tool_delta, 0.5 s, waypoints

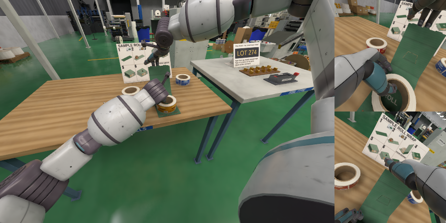R -62 280 694, -1 100 0, -26 0 97, 0, tips 83 118 98, 33 100 129, 7 105 137. L -51 394 573, 39 75 53, 85 -8 -52, 46, tips 22 -25 153, 30 -91 154, 6 -91 154. Camera 436, 0 66 76, 100 0 0

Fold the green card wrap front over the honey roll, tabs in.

R500490493501501500500i500500500m500500500 L513500473499500502499t500499500i500500500m500500500
